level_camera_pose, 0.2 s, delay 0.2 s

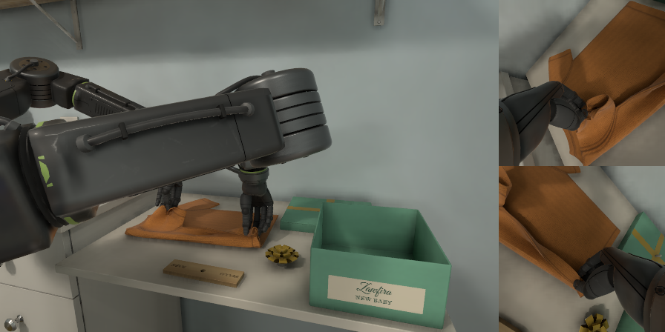R -10 291 629, -15 87 -48, 26 50 82, 1, tips 14 35 102, 17 49 104, 4 49 104, -11 45 102, -23 47 92. L -210 273 730, -14 90 -42, -28 -44 -85, 0, tips 15 -43 99, 18 -53 106, 4 -46 104, -10 -43 102, -23 -45 92. Base. Camera 326, 0 22 97, 100 2 0
R498573407485587452526550582001t500500500i500500500m500500500r500500500l500500500 L447568433486590458472456415000t500500500i500500500m500500500r500500500l500500500 B500500500

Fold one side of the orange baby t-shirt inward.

R498573408483583446525556579000t500507497i500494498m500499499 L448572434485587454473451417000t504475482i499527487m500509495
